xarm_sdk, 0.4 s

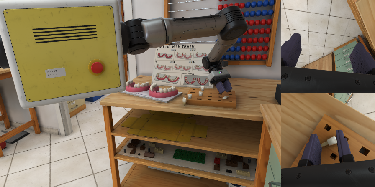R 87 -714 858, -70 2 -72, 3 100 0, 31. L 449 15 1140, 0 0 -100, 0 -100 0, 94. Base. Camera -672 18 1196, 89 -32 -32, -36 -93 -6
right.set_servo_cartesian([87.2, -714.3, 858.0, -179.8, -44.2, 178.2])
right.set_gripper_position(280)
left.set_servo_cartesian([449.0, 15.2, 1140.2, -180.0, 0.0, 0.0])
left.set_gripper_position(850)
base.move(0.0, 0.0, 0.0)

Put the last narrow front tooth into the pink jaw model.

right.set_servo_cartesian([86.6, -705.0, 856.5, -179.1, -56.0, 222.6])
left.set_servo_cartesian([448.6, 15.3, 1140.3, -180.0, 0.0, 0.0])
